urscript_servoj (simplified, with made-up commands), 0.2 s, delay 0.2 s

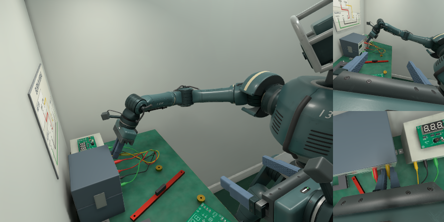R joints 72 49 -61 82 -116 77 25, 628 -322 129, 48 3 -88, 6 -100 0, 10. L joints 40 37 -13 117 -70 72 -29, 408 87 299, 6 -98 -21, -100 -7 3, 110. Torso joints 382. Base. Camera 681 299 586, -36 -83 -43, -91 40 -2
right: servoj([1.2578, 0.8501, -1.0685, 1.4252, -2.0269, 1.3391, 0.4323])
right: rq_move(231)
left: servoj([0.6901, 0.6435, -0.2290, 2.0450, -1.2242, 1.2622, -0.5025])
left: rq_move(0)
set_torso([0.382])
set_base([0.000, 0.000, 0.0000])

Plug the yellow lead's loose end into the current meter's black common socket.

right: rq_move(206)
set_base([0.000, 0.000, -0.0006])
